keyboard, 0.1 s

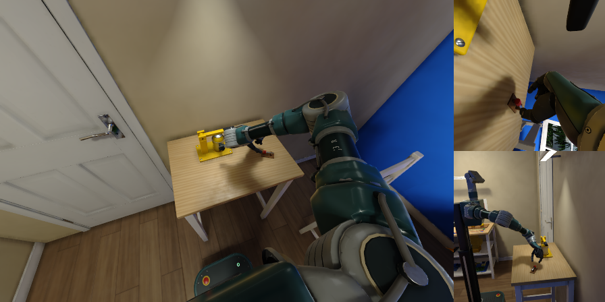R 170 595 495, 69 71 -13, 19 -1 98, 24, tips 15 20 125, 15 74 125, 7 44 74, -10 40 66, -21 39 60. Camera 651, 0 78 62, 100 0 0

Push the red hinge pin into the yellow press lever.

> d5 f7 x4 thumb 0 6 0 index 0 -3 0
